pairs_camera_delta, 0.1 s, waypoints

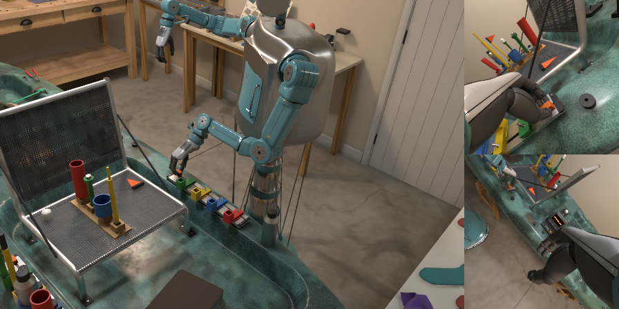R -296 -451 2006, 11 66 75, -55 67 -51, 44, tips 15 17 125, 23 76 125, 7 76 126. L -214 64 1757, -16 83 54, 68 -31 66, 10, tips 16 -34 124, 24 -59 125, 7 -59 125. Base. Camera 1066, 6 -83 -55

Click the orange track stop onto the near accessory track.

R: position x=+0 y=+0 z=+0 rotation rx=-0.2 ry=+0.0 rz=+0.0 grip=-1 thumb thumb_x=+0 thumb_y=+0 thumb_z=+0 index index_x=+1 index_y=+0 index_z=+0 middle middle_x=+0 middle_y=+0 middle_z=+0 | L: position x=-3 y=+1 z=+0 rotation rx=+0.9 ry=+2.2 rz=-3.1 grip=-10 thumb thumb_x=+1 thumb_y=-12 thumb_z=-3 index index_x=-1 index_y=+7 index_z=-2 middle middle_x=-1 middle_y=+6 middle_z=-3 | base forward=+0 left=+0 turn_left=+0.1
